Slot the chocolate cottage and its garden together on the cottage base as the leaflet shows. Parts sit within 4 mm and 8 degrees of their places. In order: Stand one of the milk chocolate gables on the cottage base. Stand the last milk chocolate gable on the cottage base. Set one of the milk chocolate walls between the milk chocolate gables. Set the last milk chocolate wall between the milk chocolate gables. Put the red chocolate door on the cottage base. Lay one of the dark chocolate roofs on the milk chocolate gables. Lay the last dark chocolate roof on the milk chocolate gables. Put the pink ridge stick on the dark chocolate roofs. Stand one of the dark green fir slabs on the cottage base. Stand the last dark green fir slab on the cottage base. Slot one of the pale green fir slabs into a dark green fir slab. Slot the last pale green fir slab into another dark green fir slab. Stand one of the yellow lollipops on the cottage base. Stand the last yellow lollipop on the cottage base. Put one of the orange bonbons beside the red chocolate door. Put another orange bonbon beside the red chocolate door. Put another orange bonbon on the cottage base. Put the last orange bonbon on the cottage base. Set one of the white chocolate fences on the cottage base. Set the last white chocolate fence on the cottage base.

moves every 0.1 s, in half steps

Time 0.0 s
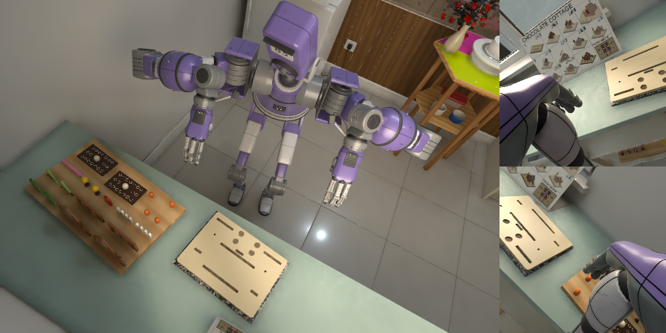C555 R494714411500600500474500403096t515488623i521606624m504606625r487607622e444694477 L592706380500600500526500597096t515512623i521394624m504394625r487393622e666690416

hold
L508500499500498500500
L521500493500492500500
L542500487500486500500
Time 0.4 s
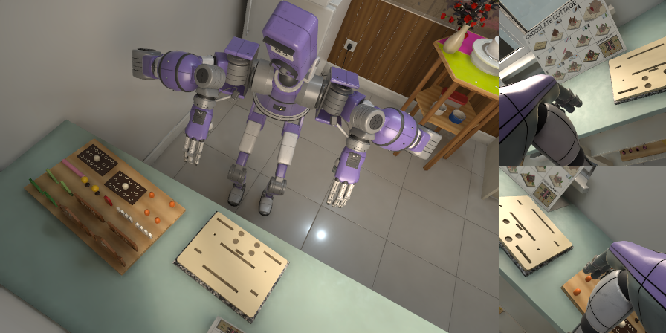C555 R494714411500600500474500403096t515488623i521606624m504606625r487607622e444694477 L595706379500600500522500598096t515512623i521394624m504394625r487393622e667691417

L566500482500478500500
L583500477500472500500
L593500475500470500500
L599500472500468500500
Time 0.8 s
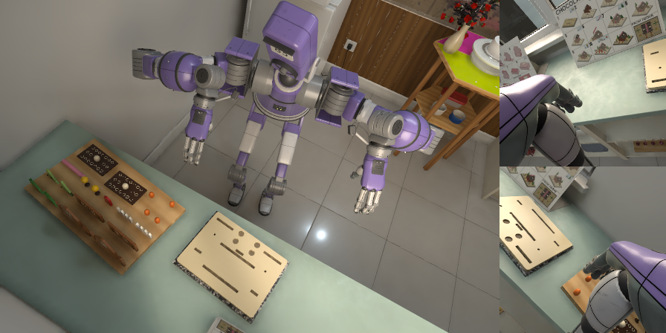C555 R494714411500600500474500403096t515488623i521606624m504606625r487607622e444694477 L614706374499600500501500600096t515512623i521394624m504394625r487393622e674694425

L597500473499468498500
L593500473499468498500
L581500477500472500500
L564500482500478500500
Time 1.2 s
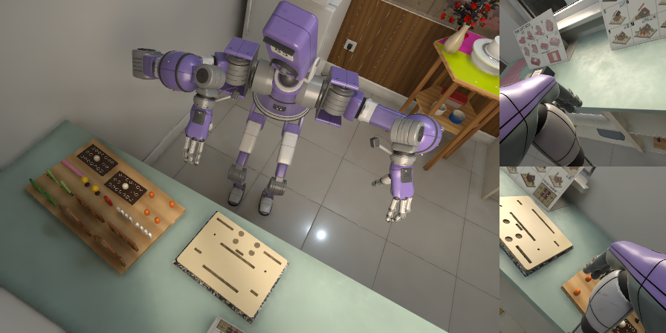C555 R494714411500600500474500403096t515488623i521606624m504606625r487607622e444694477 L633706369499600500479500598096t515512623i521394624m504394625r487393622e679697432

L543500489499486498500
L521500493499492498500
L507500497
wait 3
Rr500498500
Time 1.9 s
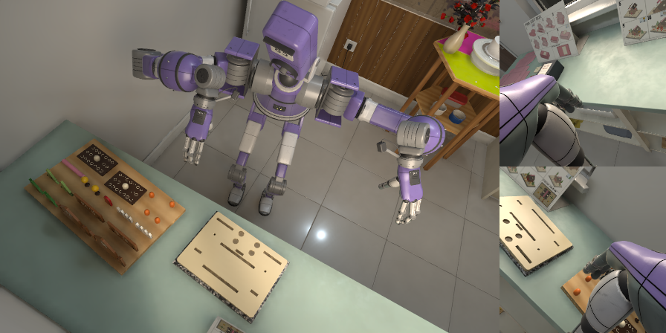C555 R494714411500600500474500403096t515488623i521606624m504606625r487607622e444694477 L638706368500600500474500597096t515512623i521394624m504394625r487393622e680698433

Ri501500500m501500500r500475500
Ri502500500m502500500r501445484
Ri502500500r502442458
Rr502465447
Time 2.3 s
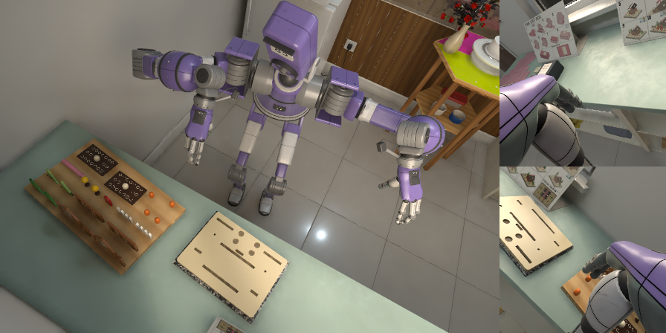C555 R494714411500600500474500403096t515488623i523605624m506606625r488550603e444694477 L637706368500600500474500597096t515512623i521394624m504394625r487393622e680698433

Rr501491466
Rr501499486
Rr501500496
R500498500 L500498500
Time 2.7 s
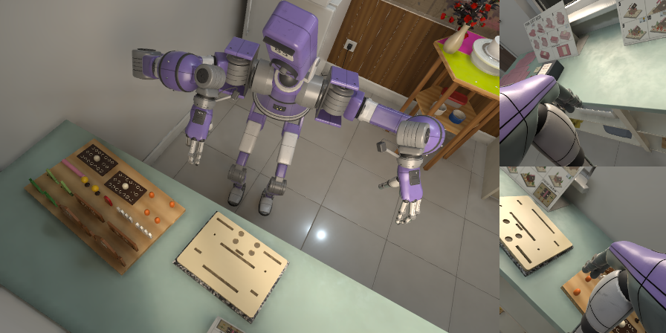C555 R494714411500600500474500403096t515488623i523606624m506606625r490540567e444694477 L637706368500600500474500597096t515512623i521394624m504394625r487393622e680698433

R500492500r500500499e500502496 L500492500e500492500
R501480502e503498490 L501480502e499486498
R501468502e504490488 L501468502e497480493
R500456500e505480487 L500456500e493476488
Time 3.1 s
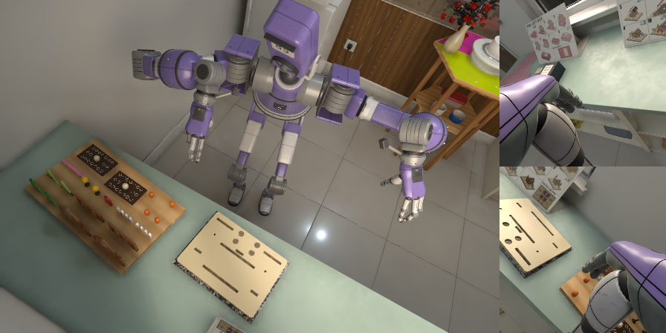C555 R494710412500600500474500403096t515488623i523606624m506606625r490540566e444693475 L638702368500600500474500597096t515512623i521394624m504394625r487393622e679695432

R500456500498500501500e506478489 L500456500e493474488
R500464500e504478494 L500464500e494476492
R500468500e503476497 L500468500e498476494
R500464500e505472496 L500464500498500501500e496472495
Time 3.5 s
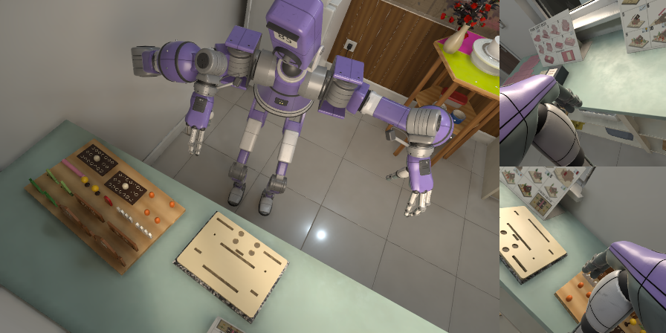C555 R494701412500600499474499403096t515488623i523606624m506606625r490540566e445688474 L638693368500600500474500597096t515512623i521394624m504394625r487393622e678689431

R500466500e505472496 L500464500e496472495
R500470500e504476498 L500468500e496474495
R500468500e506476498 L500470500e495476493
R500464500e504472498 L500466500e496474495
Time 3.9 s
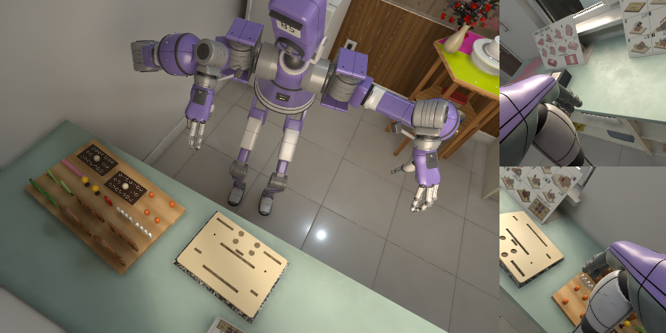C555 R494693412500600499474499403096t515488623i523606624m506606625r490540566e446682473 L638685368499600499474501597096t515512623i521394624m504394625r487393622e677684430

R500464500e504470498 L500464500e495470498
R500468500e504472498 L500468500e495472498
R500470500e503474501 L500470500e495476498
R500466500e504470500 L500466500e494472496
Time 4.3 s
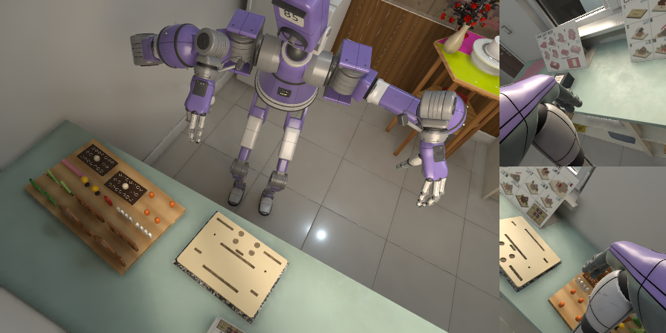C555 R494686412500600499474499403096t515488623i523606624m506606625r490540566e447676473 L638678368499600499474501597096t515512623i521394624m504394625r487393622e676678429

R500458500e504462500 L500456500e492464497
R500454500e504460500 L500454500e491464493
R500460500e504464500 L500460500e491470493
R499470498e504472500 L499472498e491478495
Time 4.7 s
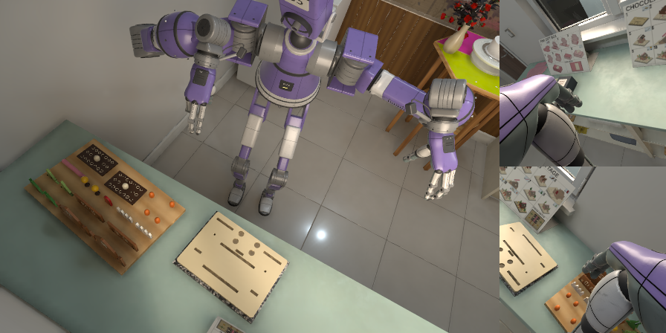C555 R494677412500600499474499403096t515488623i523606624m506606625r490540566e447668473 L638669368499600499474501597096t515512623i521394624m504394625r487393622e675671428

R499482498502500499500e504476505 L499482498502500499500e496480502
L499494498e496488500
R500502500 Le497500499
hold
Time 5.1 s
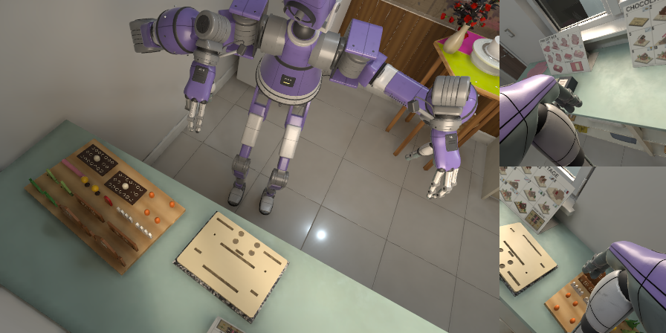C555 R494675411500600500474500403096t515488623i523606624m506606625r490540566e448665474 L637667368500600500474500597096t515512623i521394624m504394625r487393622e674668428

hold
L500498500
hold
B506502497
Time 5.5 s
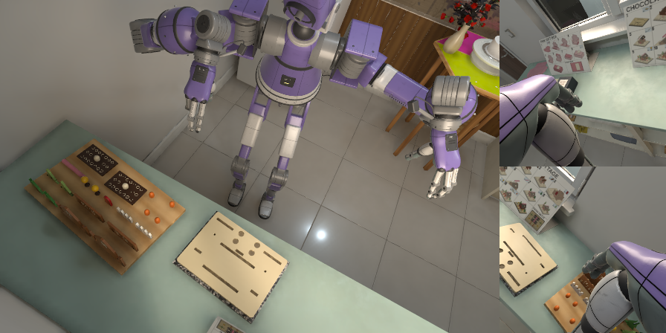C555 R494675411500600500474500403096t515488623i523606624m506606625r490540566e448665474 L637667368500600500474500597096t515512623i521394624m504394625r487393622e674669428

B517505490
B529508483
B541511476
B550514472
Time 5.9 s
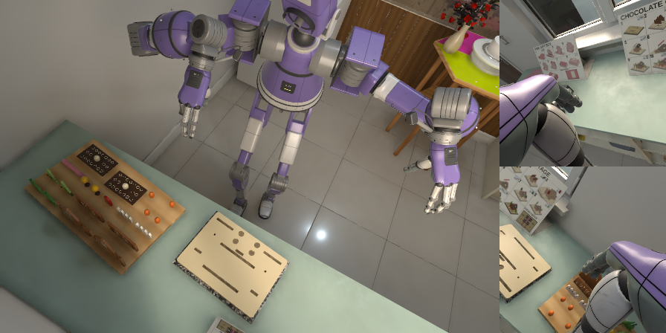C555 R490674404500600500470500405096t515488623i523606624m506606625r490540566e447665468 L631667353500600500479500598096t515512623i521394624m504394625r487393622e670669411

B557516467
B561516465
B561516465
B557515467
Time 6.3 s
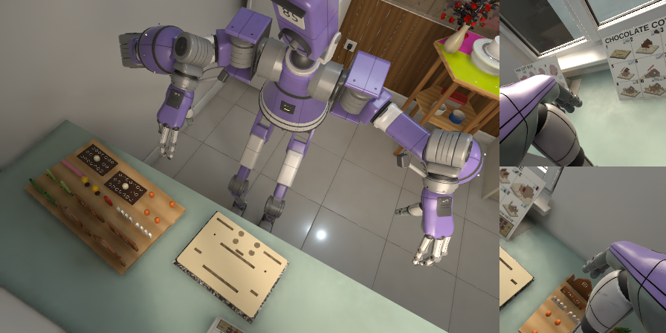C555 R479675385500600500460500408096t515488623i523606624m506606625r490540566e443665454 L614667321500600500489500599096t515512623i521394624m504394625r487393622e659668375

B550514470
B543512475
B533509481
B520506488
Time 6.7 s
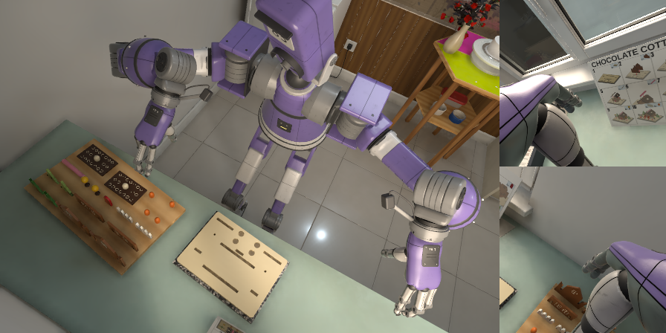C555 R469675372500600500453500412096t515488623i523606624m506606625r490540566e439665444 L600667297500600500496500600096t515512623i521394624m504394625r487393622e648668348

B508502495
hold
hold
hold
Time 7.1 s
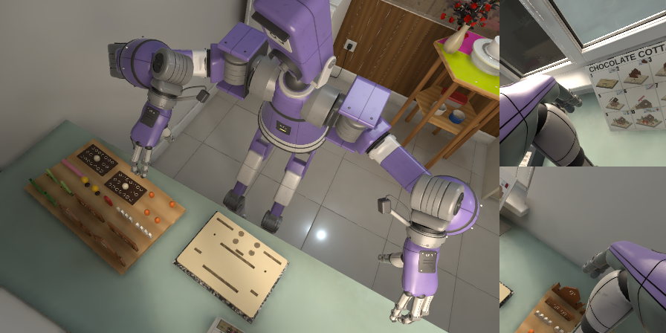C555 R468674372500600500452500412096t515488623i523606624m506606625r490540566e438665444 L598666297500600500497500600096t515512623i521394624m504394625r487393622e647668346

hold
hold
hold
hold
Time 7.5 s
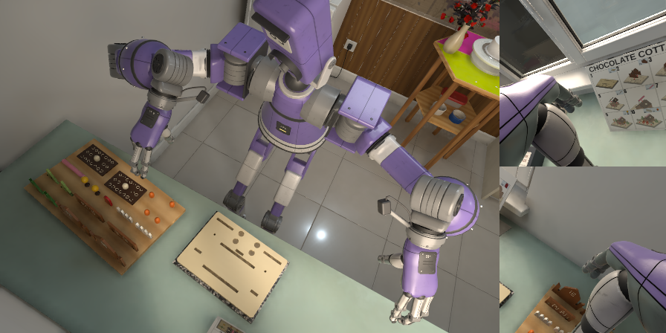C555 R468675372500600500452500412096t515488623i523606624m506606625r490540566e438665443 L598667296500600500497500600096t515512623i521394624m504394625r487393622e647668346

hold
R505502496498500496500
R512506493498500490500
R522508491495500483500e500502504
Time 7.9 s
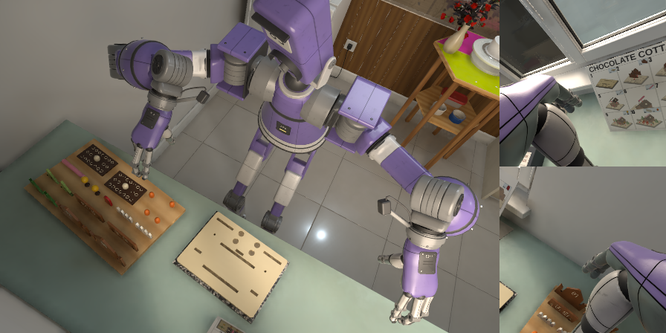C555 R470675371503600499452501412096t515488623i523606624m506606625r490540566e438665443 L598667296500600500497500600096t515512623i521394624m504394625r487393622e647668346

R531510487494502474500e499498509
R543512483493502466500e499502509
R551512481491504458500e499508509
R559512480493506451500e499508509
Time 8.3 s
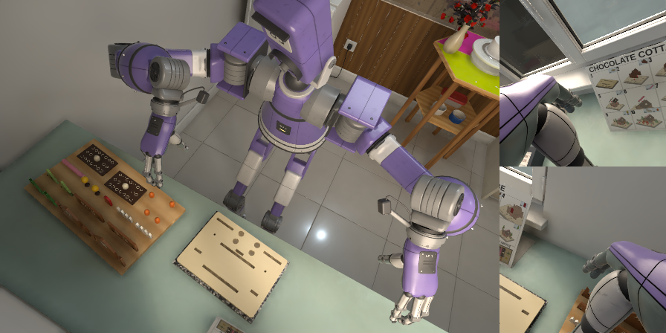C555 R480677367527596494452508413096t515488623i523606624m506606625r490540566e438666445 L598667296500600500497500600096t515512623i521394624m504394625r487393622e647668346

R566506482495508441500e498510512
R570496482496512432500e499510513
R570488482499516423500e500512515
R570476482504520414500e499510518
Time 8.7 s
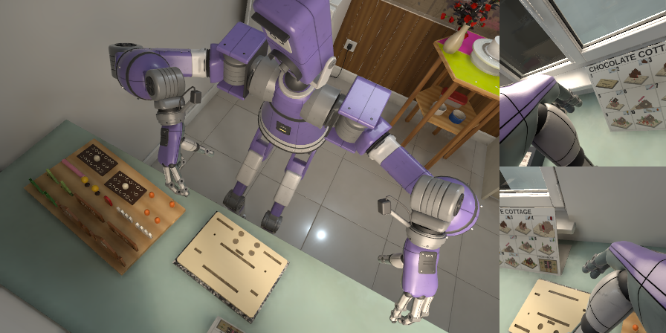C555 R496676363568572488454530417096t515488623i523606624m506606625r490540566e438668447 L598667296500600500497500600096t515512623i521394624m504394625r487393622e647668346

R563464480509524406500e499510520
R549452478514528401500e499512520
R534444473519532393500e499514520
R512436467526536385500e499514520
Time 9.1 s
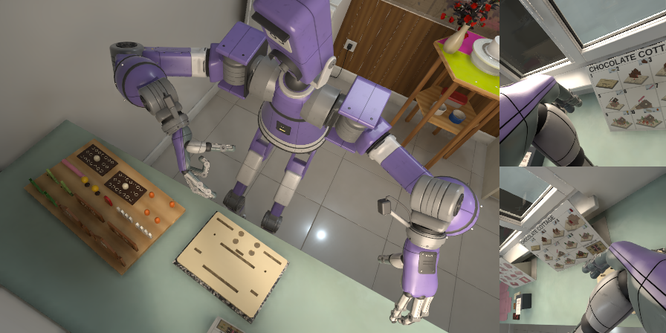C555 R509664358596511475474566430096t515488623i523606624m506606625r490540566e438671451 L598667296500600500497500600096t515512623i521394624m504394625r487393622e647669346

R486432460531538377500e501514519
R460436456536536373500e501514517
R434444449541536364500e501514513
R410456444544534361500
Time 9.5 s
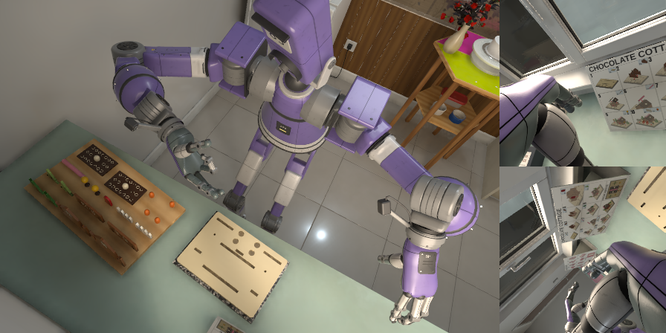C555 R500647347559442444534581452096t515488623i523606624m506606625r490540566e438673454 L598667296500600500497500600096t515512623i521394624m504394625r487393622e647669346

R388470442546534354500
R372494447544534350500
R365518456540532350500
R364544465537534348500e500510496
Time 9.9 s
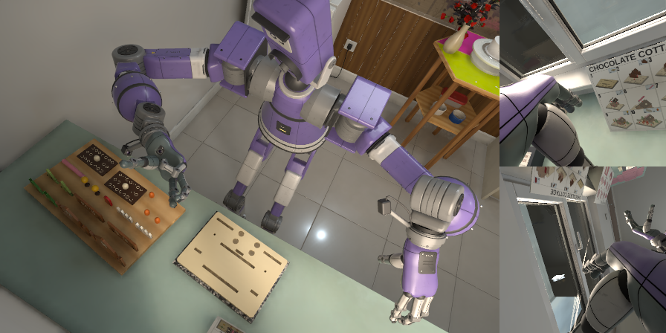C555 R470645334472450418587523456096t515488623i523606624m506606625r490540566e438677453 L598667296500600500497500600096t515512623i521394624m504394625r487393622e647668346

R376568477534534356500e500504496
R392586490528538363500e500508496
R408602503525542371500e502510495
R430608514521542383500e502508495
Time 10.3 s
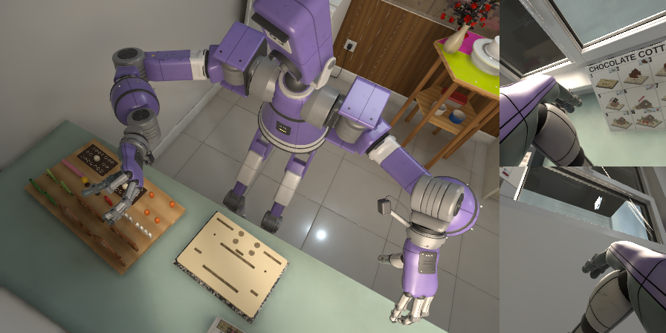C555 R445666332433523429557454432096t515488623i523606624m506606625r490540566e438678452 L598667296500600500497500600096t515512623i521394624m504394625r487393622e647669346

R447612524522544389500e502508495
R465606530521544403500e501508493
R480592534518544417500e501506493
R491584536516542429500e501508497
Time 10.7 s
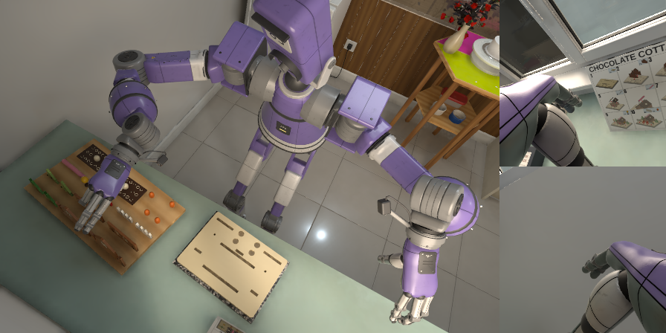C555 R437691339453577457491447416096t515488623i523606624m506606625r490540566e439680452 L598667296500600500497500600096t515512623i521394624m504394625r487393622e647668346

R497572536517538441500e500504496
R501558534515534453500
R504546531514530460500
R505534524512522471500
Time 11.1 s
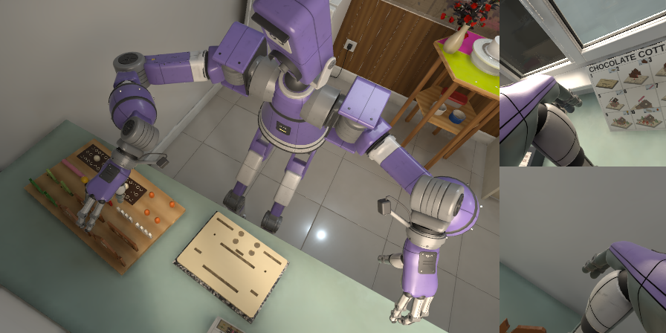C555 R438705347478594475452467419096t515488623i523606624m506606625r490540566e439681451 L598667296500600500497500600096t515512623i521394624m504394625r487393622e647669346

R505524517508516482500
R504514509504508490500
hold
hold
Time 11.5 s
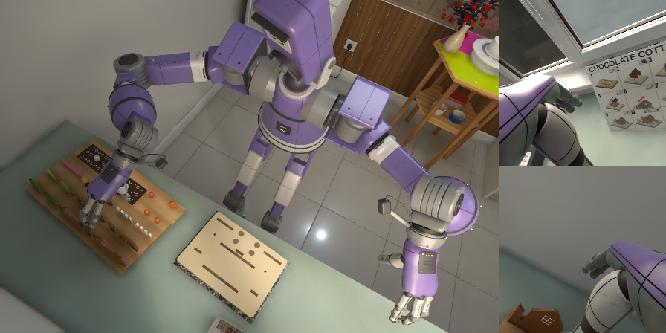C555 R439709350486597480443476421096t515488623i523606624m506606625r490540566e439682451 L598667296500600500497500600096t515512623i521394624m504394625r487393622e647669346

hold
R497498497501500497500t500505501i500491501m500494500
R492498492501500493500t500511501i500486501m500489500
R488514486501500487500t500511501i500487500m500488500
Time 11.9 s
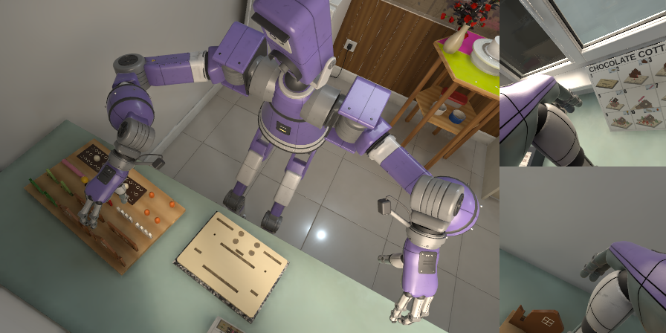C555 R438709349490598481442479421084t515496624i523593625m506598625r490540566e439682450 L598667296500600500497500600096t515512623i521394624m504394625r487393622e647669346

R483534479502498480500t500512500i501489500m500488500
R479554474505498474500t500512500i501488500m500488500
R475564471504498472500t500512500i500487500m500488500e506514478
R478560472503498475500t500512500i500488500m500488500
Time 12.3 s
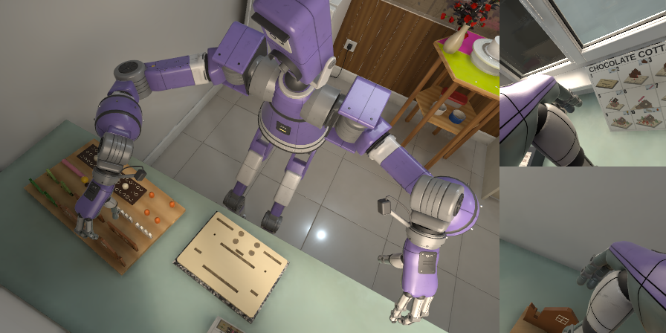C555 R434721343509598484441493420054t515511624i524578625m506582625r490540566e440684446 L598667296500600500497500600096t515512623i521394624m504394625r487393622e647668346

R480550478502498478500t500511500i500488500m500488500
R485538485502498484500t500510500i500489500m500488500
R492522490501500491500t500510500i500495500m500489500
R498510494t500509500i500497500m500495500
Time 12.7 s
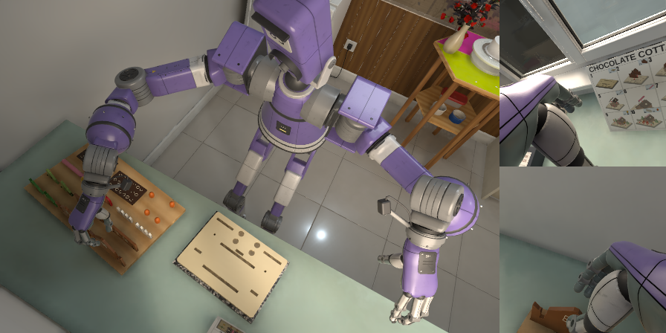C555 R432728340519597486441500419028t515524624i524567625m506567626r490540566e442687442 L598667296500600500497500600096t515512623i521394624m504394625r487393622e647668346

R499502498t500503500m500497500
hold
Rt500505499i499496499m500496499r500500499
Rt500502500i500499500m501499500r499500500
Rt500504499i500498499m500498499r500500499
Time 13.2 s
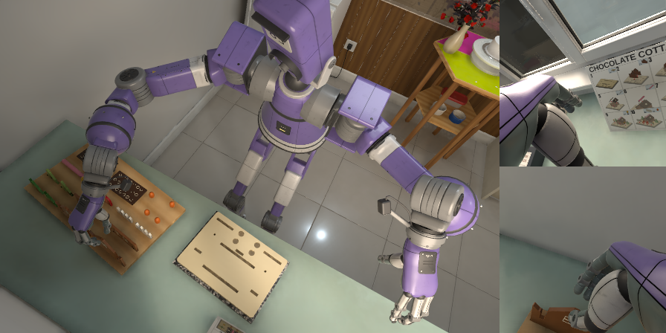C555 R432728340519597486441500419020t515529624i523564625m506564625r490540566e442687442 L598667296500600500497500600096t515512623i521394624m504394625r487393622e647668346

R500502500t500499500i500502500m500501500r500500501
R496514502499500498500
R494526502t500499501
R495536504
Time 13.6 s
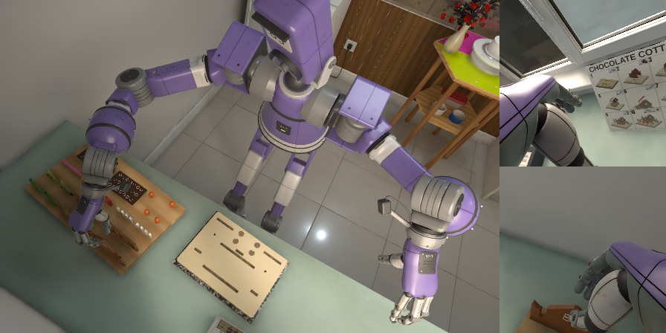C555 R431731340520597486441500419022t515528624i523565625m506565625r490540567e442688442 L598667296500600500497500600096t515512623i521394624m504394625r487393622e647668346

R498538501
R500536500
R500530500
R500516500
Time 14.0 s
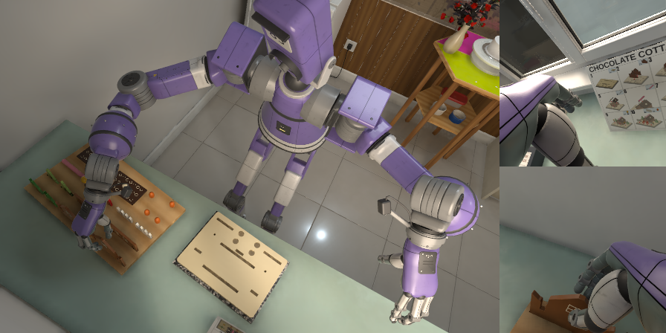C555 R431738340520597486441500419022t515528625i523566625m506565625r490540567e443691442 L598667296500600500497500600096t515512623i521394624m504394625r487393622e647668346

hold
R500500500
Rt500504499i500499500m500498500
Rt500506499i500497500m500496500
Rt500506500i500496500m500496500
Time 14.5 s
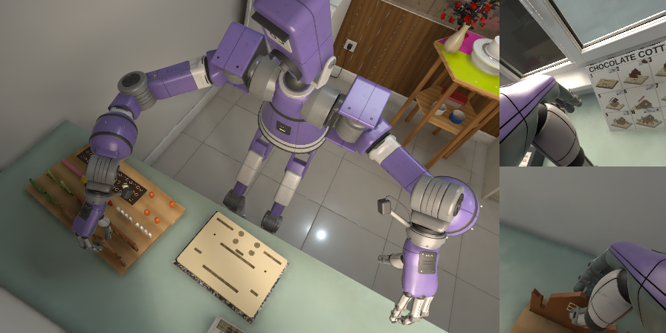C555 R431739340520597485441500419015t515533624i523564625m506562625r490540567e443692442 L598667296500600500497500600096t515512623i521394624m504394625r487393622e647668346

Ri500496500m500496500
Rt500503500i500496500m500496500
Rt500504500i500496500m500496500
Rt500504500i500496500m500496500
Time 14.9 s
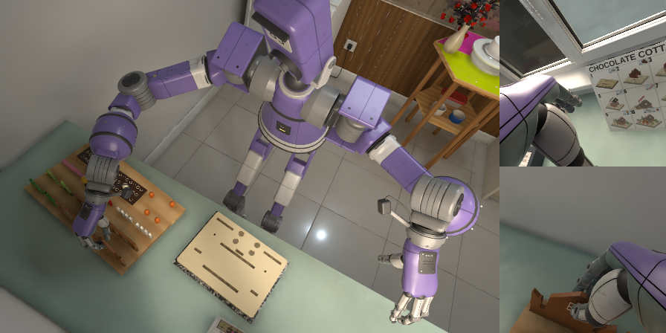C555 R431739340520597486441500419006t515537624i523559625m506558625r490540567e443692442 L598667296500600500497500600096t515512623i521394624m504394625r487393622e647668346

Rt500504500i500496500m500495500
Rt500499500i500496500m501500500
hold
Rt500507498i500499500m500497499r500500499
